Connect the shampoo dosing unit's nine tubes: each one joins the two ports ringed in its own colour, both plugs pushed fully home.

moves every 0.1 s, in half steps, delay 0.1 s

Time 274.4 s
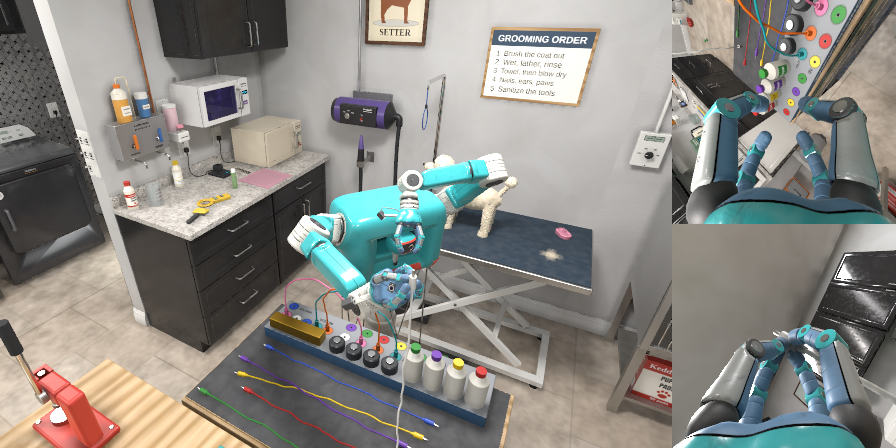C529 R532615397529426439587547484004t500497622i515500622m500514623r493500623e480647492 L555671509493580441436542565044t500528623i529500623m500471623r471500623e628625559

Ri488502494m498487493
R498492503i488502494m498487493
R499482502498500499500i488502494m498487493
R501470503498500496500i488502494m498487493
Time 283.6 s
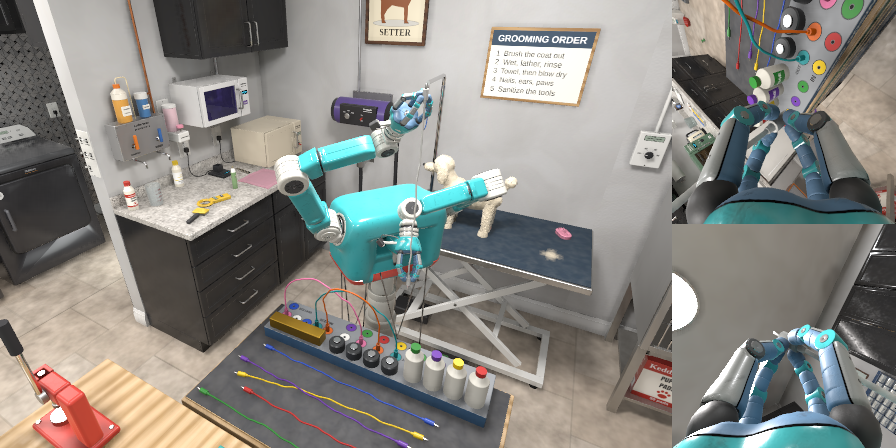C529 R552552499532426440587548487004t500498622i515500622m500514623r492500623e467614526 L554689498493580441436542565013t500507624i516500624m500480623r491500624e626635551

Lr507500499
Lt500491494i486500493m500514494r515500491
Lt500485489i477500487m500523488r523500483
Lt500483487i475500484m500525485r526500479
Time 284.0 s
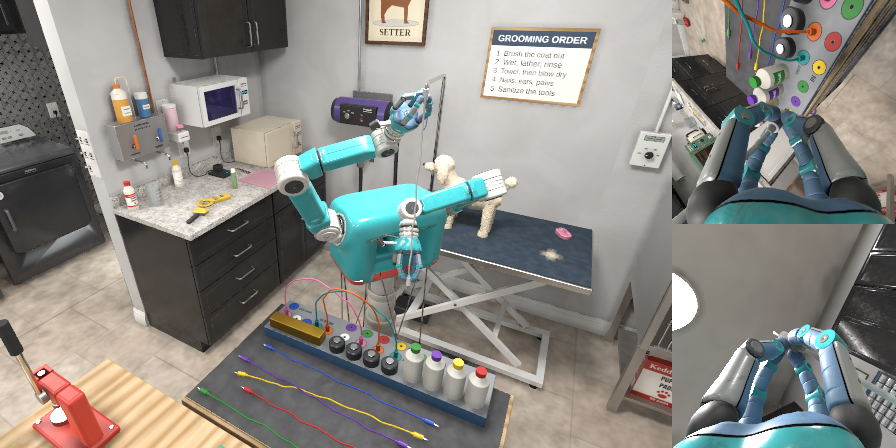C529 R552552499532426440587548487004t500498622i515500622m500514623r492500623e467614526 L554689498493580441436542565009t500504623i512500622m500482623r493500624e626635551

Lt500483487i476500484m500526484r526500479
Li478500485
hold
hold
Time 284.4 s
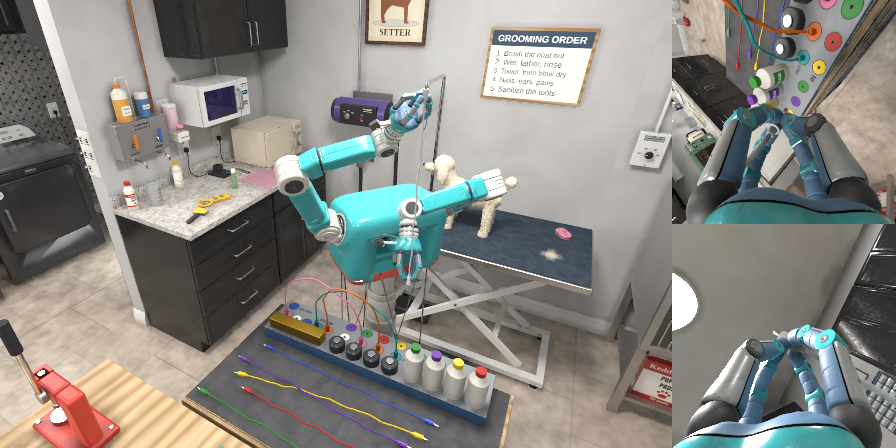C529 R552552499532426440587548487004t500498622i515500622m500514623r492500623e467614526 L554689498493580441436542565008t500503622i511500621m500482622r493500623e626635551

Lt500492495i488500494m500514493r514500491
Lt500500501i499500500m500501500r501500500
Lt500501500i501500500m500499500r499500500
Lt500502500i502500500m500498500r498500500
Lt500503499i503500499m500497499r497500499
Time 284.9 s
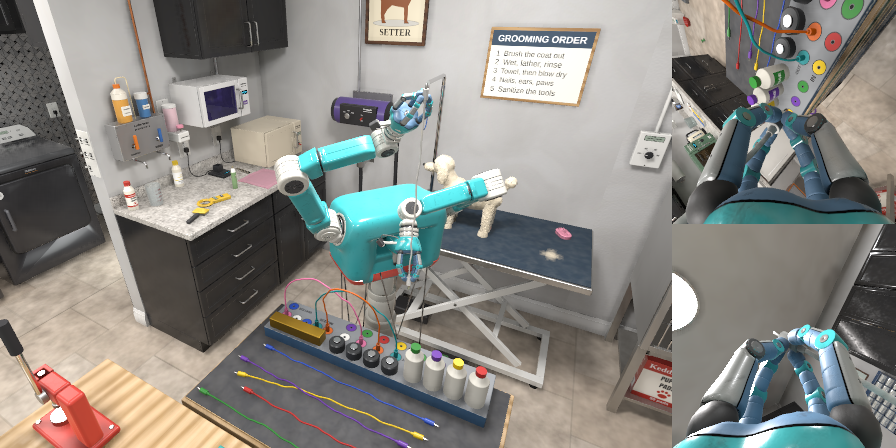C529 R552552499532426440587548487004t500498622i515500622m500514623r492500623e467614526 L554689498493580441436542565012t500506623i513500622m500480623r491500624e626635551

Lt500511500i508500500m500493500r490500499
Lt500520500i520500500m500482499r483500499
Lt500519501i517500501m500485500r483500500
Li510500501m500492500
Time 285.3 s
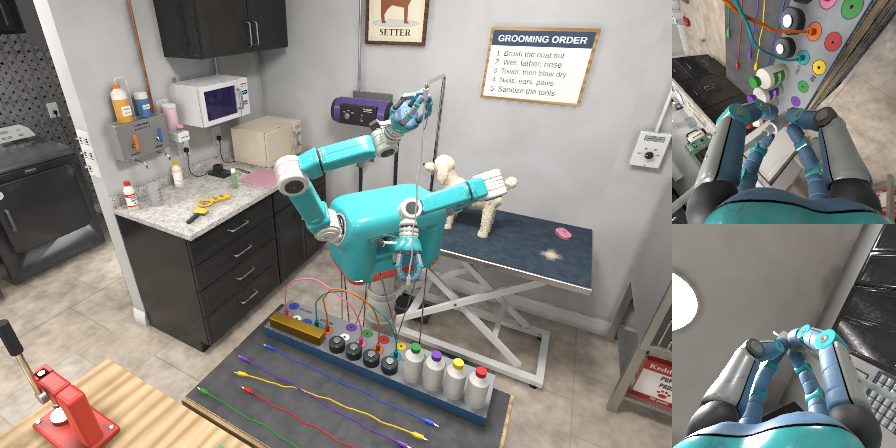C529 R552552499532426440587548487004t500498622i515500622m500514623r492500623e467614526 L554689498493580441436542565036t500519623i524500622m500470623r481500623e626635551

Lt500506500i501500500m500501500
Li498500500m500505500
Lm500506500
Li499500500
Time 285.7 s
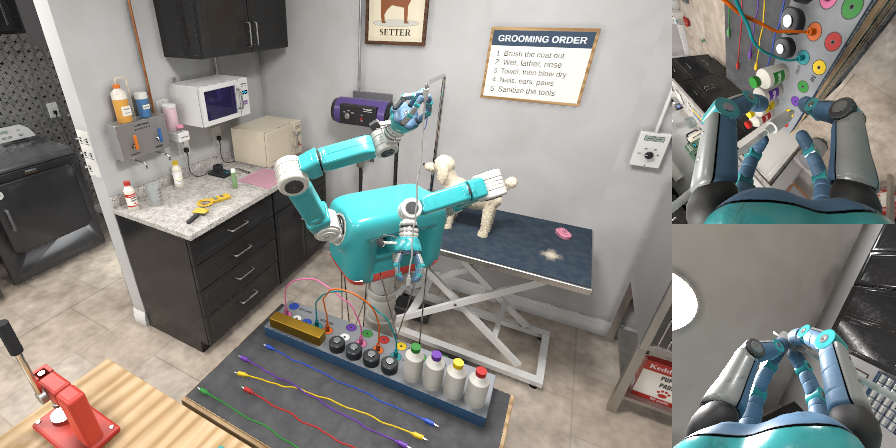C529 R552552499532426440587548487004t500498622i515500622m500514623r492500623e467614526 L554689498493580441436542565047t500528623i529500623m500468623r472500623e626635551

hold
hold
hold
L500496507
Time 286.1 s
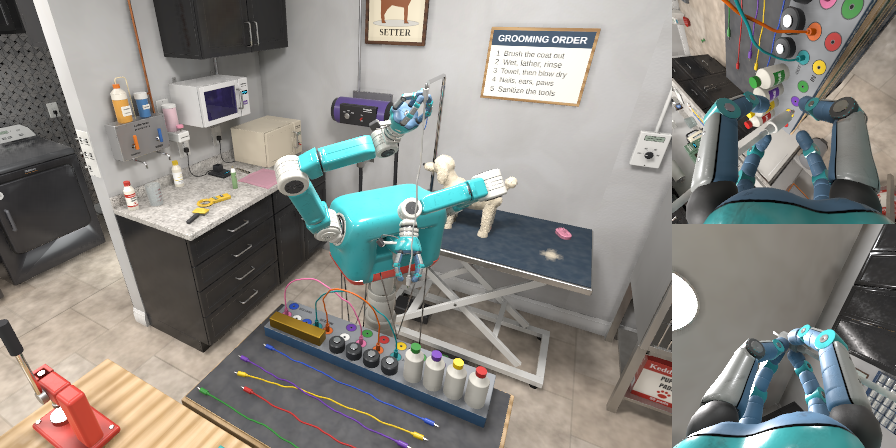C529 R552552499532426440587548487004t500498622i515500622m500514623r492500623e467614526 L554689498493580441436542565044t500529623i528500623m500471623r472500623e626635551

L501492520e502486511
L502486530
L502478533
L501470527
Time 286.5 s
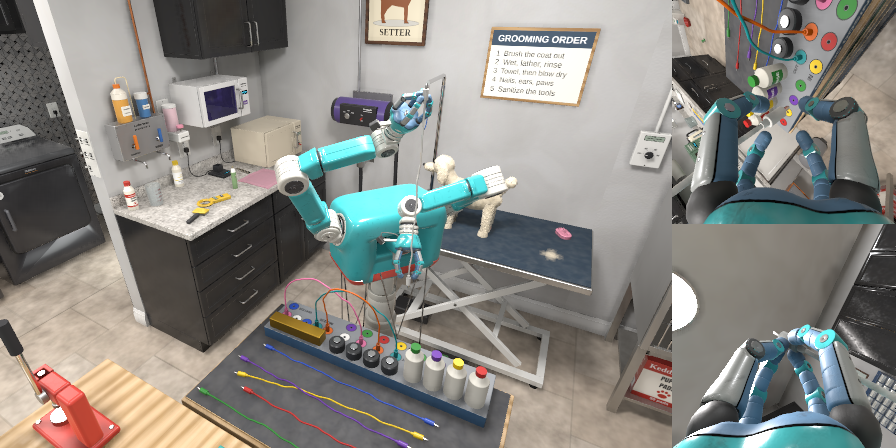C529 R552552499532426440587548487004t500498622i515500622m500514623r492500623e467614526 L554688502493580441436542565044t500529623i528500623m500471623r472500623e627631554

L501466524
L500464522
L500462519
L499462516
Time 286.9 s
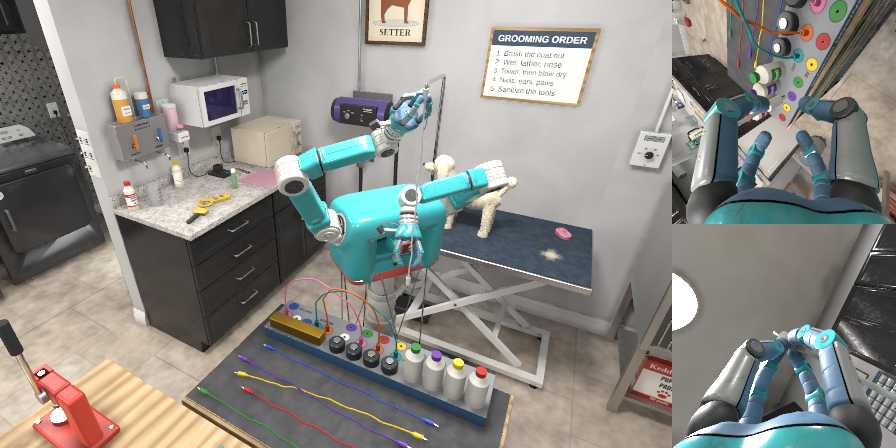C529 R552552499532426440587548487004t500498622i515500622m500514623r492500623e467614526 L555680507493580441436542565044t500529623i528500623m500471623r472500623e628628557

L498462513
L501466510
L500472507
L498482506
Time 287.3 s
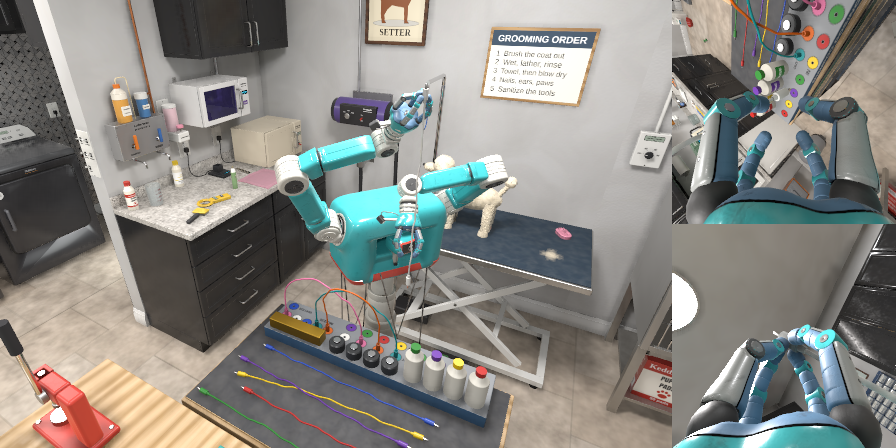C529 R552552499532426440587548487004t500498622i515500622m500514623r492500623e467614526 L555673509493580441436542565044t500529623i528500623m500471623r472500623e628625559

hold
hold
hold
L501510496
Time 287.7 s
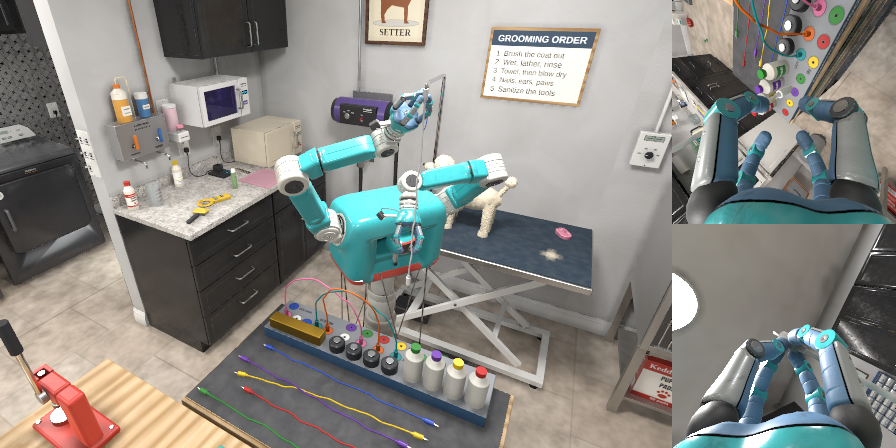C529 R552552499532426440587548487004t500498622i515500622m500514623r492500623e467614526 L555672510493580441436542565044t500529623i528500623m500471623r472500623e628625559

L499524490
L498536484
L499544480
L499544476
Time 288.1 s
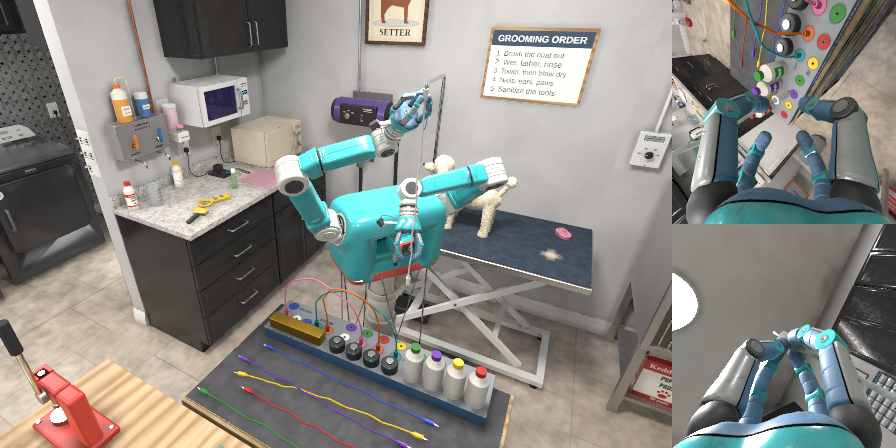C529 R552552499532426440587548487004t500498622i515500622m500514623r492500623e467614526 L555680506493580441436542565044t500529623i528500623m500471623r472500623e628628556

L498542474
L498534474
L498524477
L498514484
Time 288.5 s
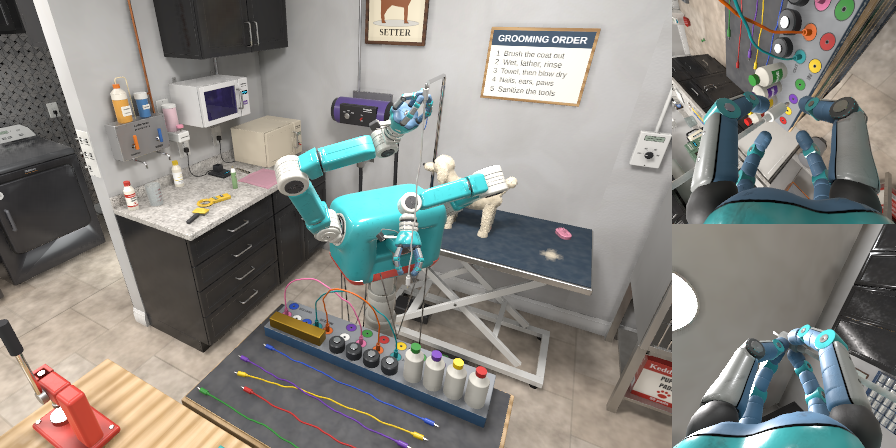C529 R552552499532426440587548487004t500498622i515500622m500514623r492500623e467614526 L554688500493580441436542565044t500529623i528500623m500471623r472500623e626633552

L499508487
hold
hold
hold
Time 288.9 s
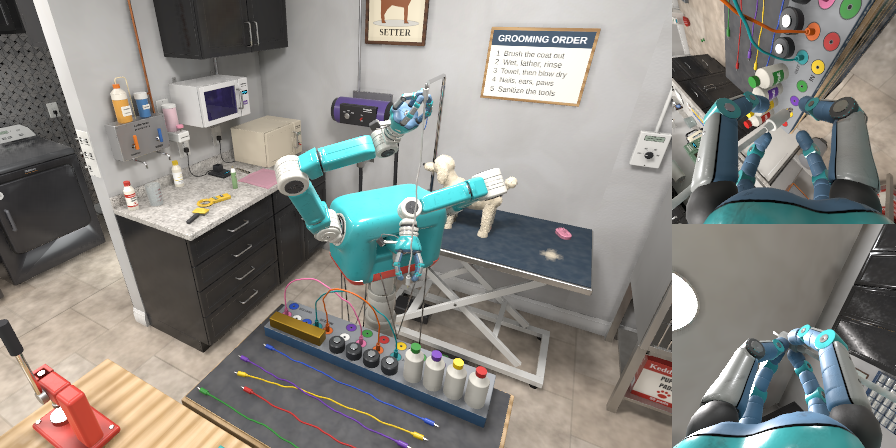C529 R552552499532426440587548487004t500498622i515500622m500514623r492500623e467614526 L554689499493580441436542565044t500529623i528500623m500471623r472500623e626634551

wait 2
Lt500495500i496500500m500504500r506500499
L498496503r506500499
Lm500504500r505500500
Lt500495500i496500500m500504500r504500500
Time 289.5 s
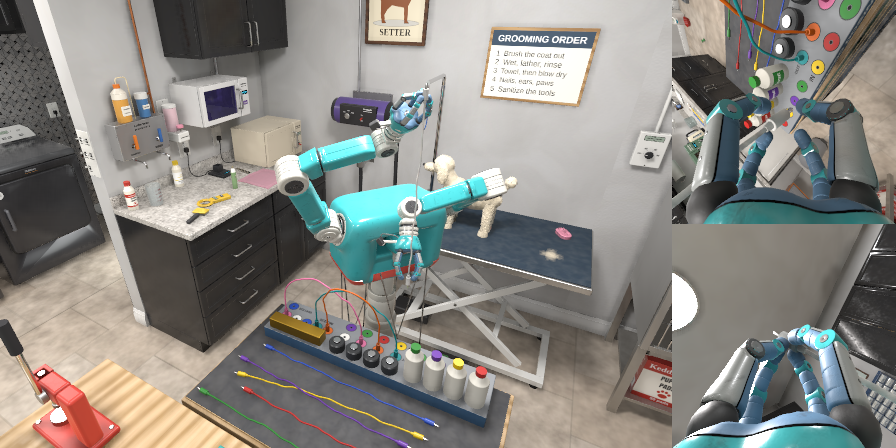C529 R552552499532426440587548487004t500498622i515500622m500514623r492500623e467614526 L554689499493580441436542565037t500524623i525500623m500474623r476500623e626634551

Li496500500m500504500r504500500
Lt500496500i496500500m500504500r505500500
Lt500495500i496500500m500504500r505500500
Li496500500m500504500r504500500
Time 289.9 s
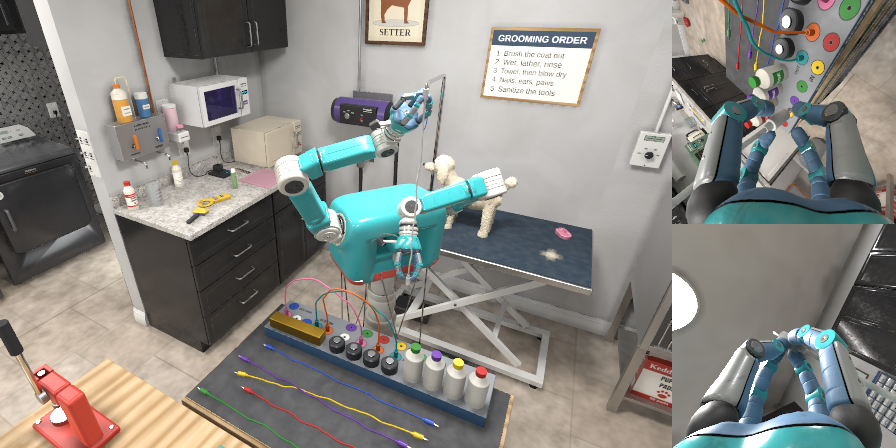C529 R552552499532426440587548487004t500498622i515500622m500514623r492500623e467614526 L554689499493580441436542565027t500519623i521500623m500479623r481500623e626634551

Lt500495500i496500500m500504500r505500500
Lt500495500i496500500m500504500r505500500
Lt500495500i496500500m500504500r505500500
Lt500495500i496500500m500505500r505500500
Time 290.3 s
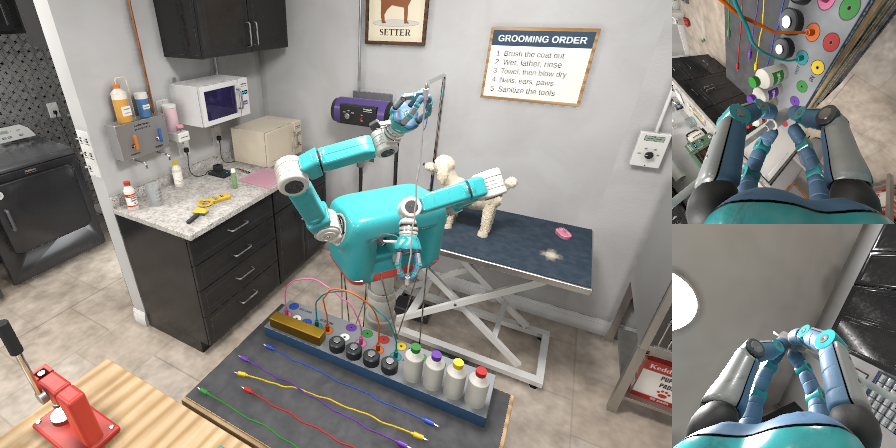C529 R552552499532426440587548487004t500498622i515500622m500514623r492500623e467614526 L554689499493580441436542565018t500513623i518500623m500482623r486500623e626634551

Lt500495500i501500500m500499500r505500500
Lt500495500r505500500
Lt500495500r505500500
Lt500495500r506500500
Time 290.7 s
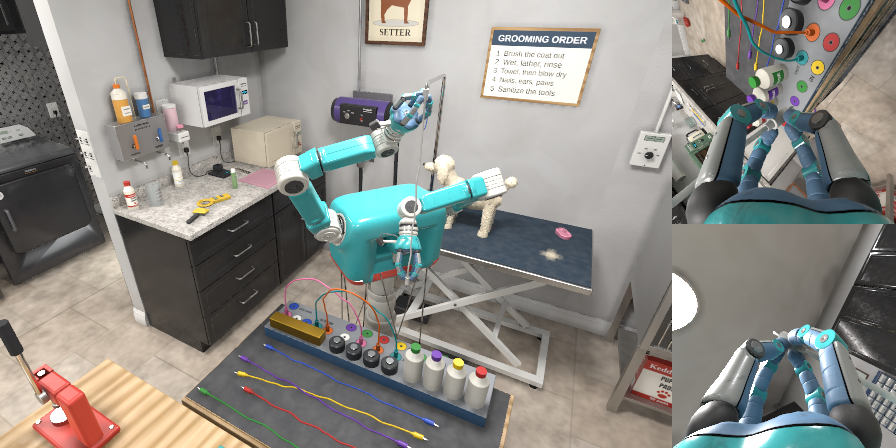C529 R552552499532426440587548487004t500498622i515500622m500514623r492500623e467614526 L554689499493580441436542565013t500508623i518500623m500481623r491500624e626634551

Lt500495500r506500500
Lt500495497i492500497m500508497r509500495
Lt500484490i477500488m500523488r523500484
Lt500476481i466500477m500534477r534500470
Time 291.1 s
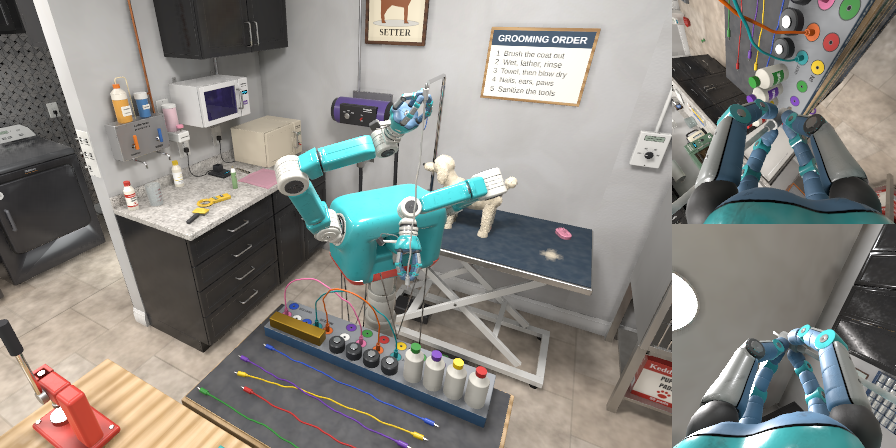C529 R552552499532426440587548487004t500498622i515500622m500514623r492500623e467614526 L554689499493580441436542565008t500505623i515500622m500484622r494500624e626634551

Lt500475479i466500474m500535474r535500467
Li468500475
Lt500476481i469500476
hold
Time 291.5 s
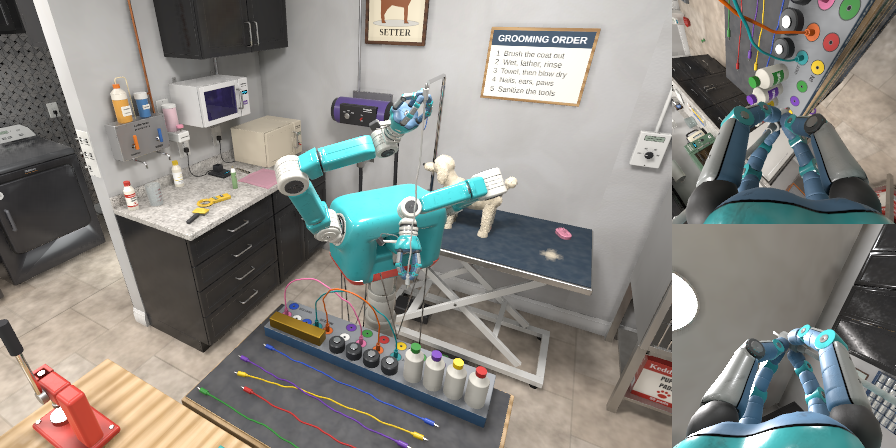C529 R552552499532426440587548487004t500498622i515500622m500514623r492500623e467614526 L554689499493580441436542565006t500503622i513500621m500485622r494500623e626634551

B500500499
Lt500477481 B498500493
B495500481
B491500467
L496496507 B487499454
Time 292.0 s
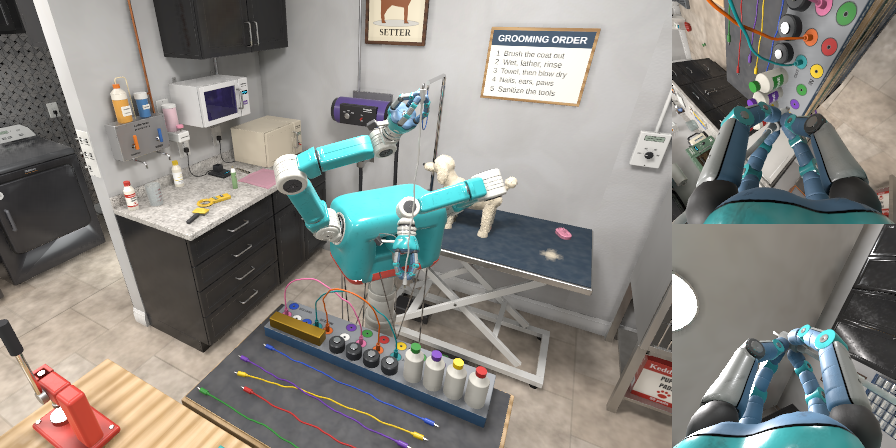C529 R547552500529426439586548483004t500498622i515500622m500514623r492500623e463614532 L549689501490581442439542568006t500503622i513500621m500485622r494500623e623634550

R496496507 B485498444
L497498501 B483497433
Lm499534474 B481496423
R497498501 Lm499534474 B480496414
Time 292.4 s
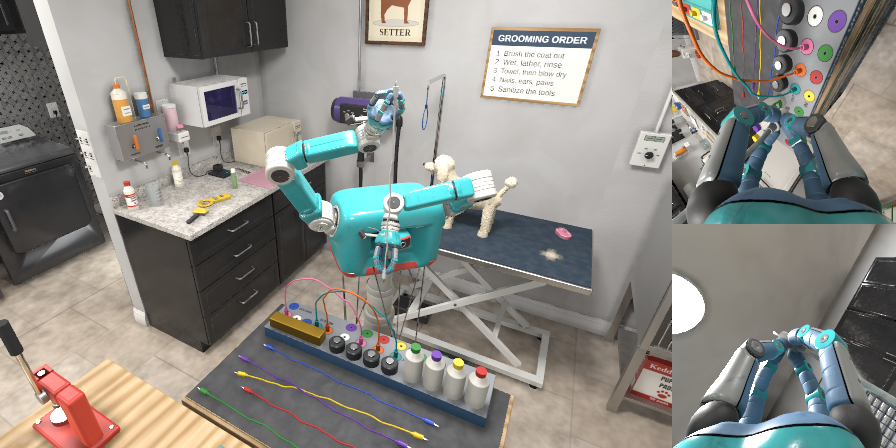C529 R531552510519426435582548470004t500498622i515500622m500514623r492500623e453614554 L533689510481581444451542576006t500503622i513500621m500485622r494500623e614634547

Li469499476m499534474 B480494409
Li469499477m499534474 B480492406
Li469499477m499534474 B480491406
Li469499477m499534474 B482490410
